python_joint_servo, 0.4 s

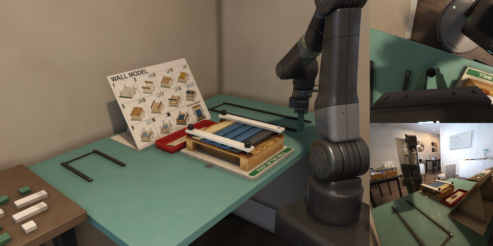R joints 22 16 110 0 54 -58, 347 -184 40, 0 0 -100, -60 80 0, 20. Torso joints 298. Base. Camera -444 788 534, 80 -48 -36, -53 -85 -5
arm.servo_j([0.376, 0.277, 1.916, -0.003, 0.943, -1.014])
arm.gripper.move(0.020)
torso.move(0.298)
base.move(0.000, 0.000, 0.000)

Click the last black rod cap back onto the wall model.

arm.servo_j([0.172, 0.078, 1.926, 0.002, 1.136, -0.812])
arm.gripper.move(0.000)
